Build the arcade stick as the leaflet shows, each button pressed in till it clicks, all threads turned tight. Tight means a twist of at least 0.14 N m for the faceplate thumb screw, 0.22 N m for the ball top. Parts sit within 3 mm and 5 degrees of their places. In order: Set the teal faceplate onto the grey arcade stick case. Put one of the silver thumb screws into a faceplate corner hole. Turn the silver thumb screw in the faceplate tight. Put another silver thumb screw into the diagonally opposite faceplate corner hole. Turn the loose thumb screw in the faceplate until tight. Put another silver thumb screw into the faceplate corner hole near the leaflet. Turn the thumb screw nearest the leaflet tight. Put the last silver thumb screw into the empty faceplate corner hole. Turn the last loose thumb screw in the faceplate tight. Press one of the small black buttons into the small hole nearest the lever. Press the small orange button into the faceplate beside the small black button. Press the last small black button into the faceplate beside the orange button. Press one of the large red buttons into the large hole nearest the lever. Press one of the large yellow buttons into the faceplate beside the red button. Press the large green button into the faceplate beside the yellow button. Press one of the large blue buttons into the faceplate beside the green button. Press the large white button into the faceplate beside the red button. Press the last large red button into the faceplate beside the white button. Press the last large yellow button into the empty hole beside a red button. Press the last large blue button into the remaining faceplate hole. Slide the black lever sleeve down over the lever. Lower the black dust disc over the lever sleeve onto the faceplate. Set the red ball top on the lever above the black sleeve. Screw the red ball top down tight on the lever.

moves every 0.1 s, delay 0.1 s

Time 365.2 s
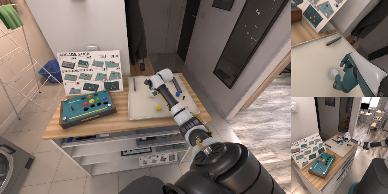C543 R514641412500600500461500592016t517525606i518569608m506544574r490540566l478539559e551611317 E462542

R500513499
R500506499
hold
hold
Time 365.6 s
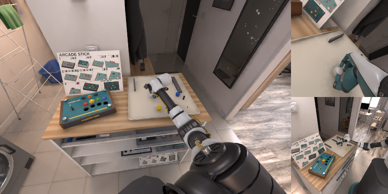C543 R514646412501600500461500592016t517525606i518569608m506544574r490540566l478539559e550613315 E462542

Rt500506500i500495500
Rt500510500
Ri500495500
Rt500499499i500498499
Rt501499498i501496498m500500498r500500499l501500499
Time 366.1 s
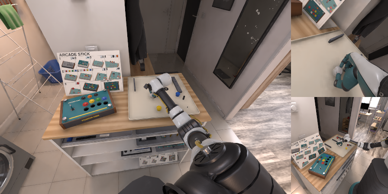C543 R514646412501600500461500592009t517531607i517566608m506544574r490540566l478539559e550613315 E462542

Rm500500497r500500497l501500497
Rt500502499m500500497
Rt500504499i500497499m500500497r500500497
Rm500500497r500500497l500501498
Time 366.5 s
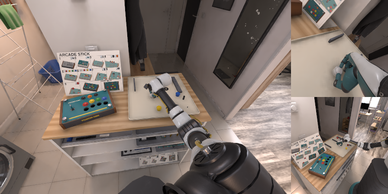C543 R514646412501600500461500592010t518529606i518564607m506544571r490540563l479539557e550613315 E462542

Rm500500497
Ri501496499m500500497r500501498l500501498
hold
R499490499
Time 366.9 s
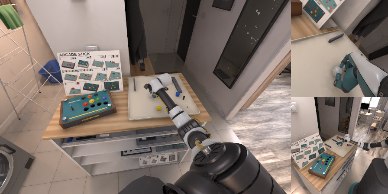C543 R514646412501600500461500592009t518529606i518564607m506544568r490540561l479540555e550613315 E462542

R499475499500499500500
R494463497501495500500r499501499
R486463493500488500500t500505498i500495498m500500499r499501498l500501499
R474469487500482500500t500506498i500494498m500501498l500501498
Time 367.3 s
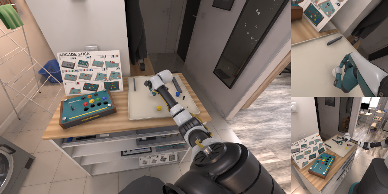C544 R513639411500600501459500591009t518530606i518564608m506544567r490541560l479540554e551611316 E462542

R462475483500480500500i501494498m500501497r500501497
R453481480500480500500
R449484479499481500500t500504498i501496498l500501499
R447487478499482500500t500502499i500497499m500500501r500500501l501500500
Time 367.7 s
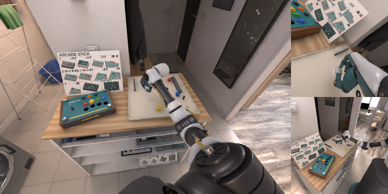C543 R500629406501600501438500578009t517530606i518564608m506545564r490543557l478541552e545610319 E462542

R446490477500483500500m500499502l501499501
R446492476500483500500m500499503r500499502l501499502
R446492476500484500500r500499502
R447493477500485500500
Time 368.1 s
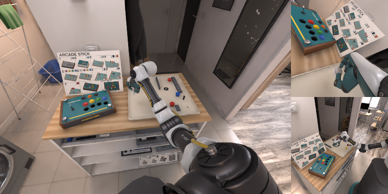C543 R479626398501600501421500561009t517530606i518564608m506544565r490542558l479541553e528612318 E462542

R447495477500485500500
R446496477500485500500
R446496477500485500500
R446496477500485500500
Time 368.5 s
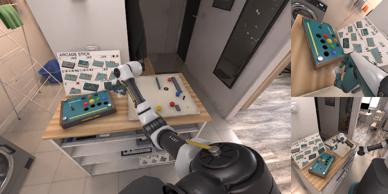C543 R458624389501600501410500543009t517530606i518564608m506544567r490542560l479541554e511611316 E462542

R446497477500484500500
R447498477500484500500
R447499477500484501500
R447501477500483501500
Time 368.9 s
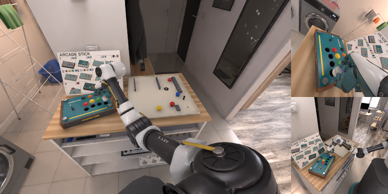C543 R437624381501600501403501523009t517530606i518564608m506544567r490542560l479541554e495605312 E462542

R448503477500482500500
R455505480500481500500i501496498m500500501l500500501
R466507484500482500500t500503499m500501500l500499500
R480507490500486501500t500504499i501495498m500500499r500501499l500500499
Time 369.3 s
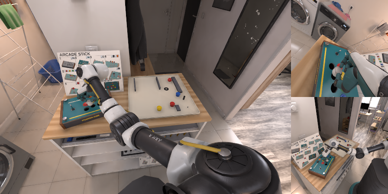C543 R417626373501600500400501499009t517530606i518564608m506544567r490542560l479541554e482595311 E462542

R491503495t501505498i501495497m500500498r500501498l500501498
R498500498i501494497m500500497r500501497
Rl500501498
Rt500504498i500496498
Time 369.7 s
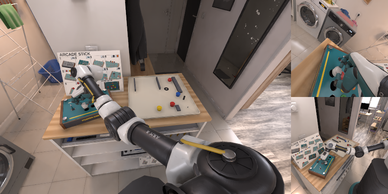C543 R412628370500600500401500486009t518529607i518563608m506544565r490542558l478541552e480590312 E462542

R500499498t499503499i500497499m500500501r500500501l501500500
R500507498m500500502l501499502
R500514498m500500503r500499502
R500516498t501503499r500499502l500499502
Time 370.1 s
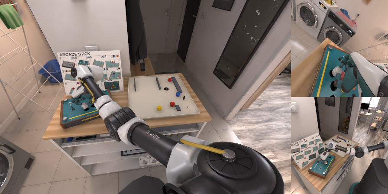C543 R412629370500600500401500487009t517529607i518564608m506544565r490542558l479541552e480590312 E462542

R500512499
hold
R500502498
hold
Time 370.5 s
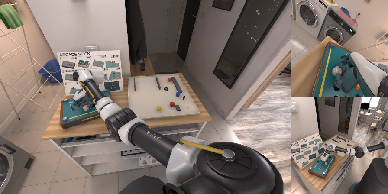C543 R412634371500600500401500487009t518529607i518563608m506544567r490541560l478540554e480591312 E462542

Rt500504498
Rt500503499
R500500498t500503498
R500503498
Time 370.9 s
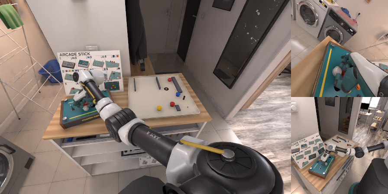C543 R412634370500600500401500487009t518529607i518563608m506544567r490541560l478540554e480591311 E462542

R500506498r500500499
R500507498m500500499
R500507499t500504498i501496498l500501499
R499507498i501496498r500501499
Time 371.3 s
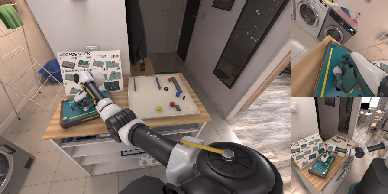C543 R412637370500600500401500487009t518529607i518563608m506544567r490541559l478540554e480592311 E462542

R499510498t500505498i501495498m500500498r500501498l500501498
R499513498t500506498i501494498m500500498
R499513498m500500498r499501498
Rt500507498i501493498m500500498l500500499
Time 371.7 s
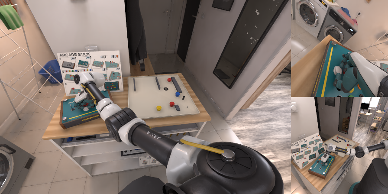C543 R411638371499600501401499487010t518529606i518564607m506545565r490542557l478541552e479591312 E462542

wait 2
Rt500504499i501496499
Rt500501500i500499500m500500501
Rt500498500i500502500
hold
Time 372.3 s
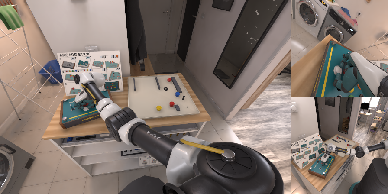C543 R411638372499600501401499487010t519529605i518564606m506544563r489543556l478541551e479591313 E462542

R499502497t499497501i499502501
R501486497i499503502
R513476499t499497502i499503502
R533474504t500499501i500502501m500500502r500499501l500500501
